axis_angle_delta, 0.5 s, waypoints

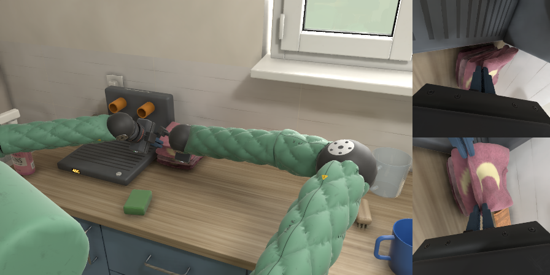R 905 171 82, 72 31 -63, 66 1 75, 7. L 900 287 84, 74 -17 -65, 66 1 75, 3. Camera -114 -372 744, 80 37 -47, 41 -91 -2

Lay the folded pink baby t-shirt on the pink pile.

right position: -1.4 0.1 -0.5; gripper: 0.7
left position: -1.4 -0.1 -0.6; gripper: 0.0
